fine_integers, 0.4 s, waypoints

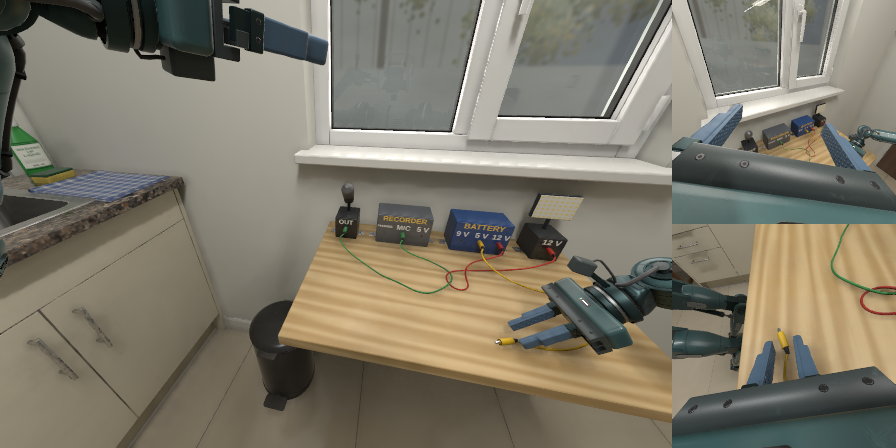R 390 -354 31, 8 74 -67, 99 -10 0, 26. L 446 54 468, 70 -71 -11, -72 -68 -18, 110. Base. Camera 120 -2 426, 86 -2 -50, -2 -100 0
39036,-35352,3066,-18257,-16452,-8170,2634,44638,5366,46770,18419,-9762,17738,11000,0,0,0

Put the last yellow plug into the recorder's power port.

39265,-34163,1278,-18352,-16376,-8213,2634,44629,5361,46774,18418,-9763,17739,11000,18,-5,4
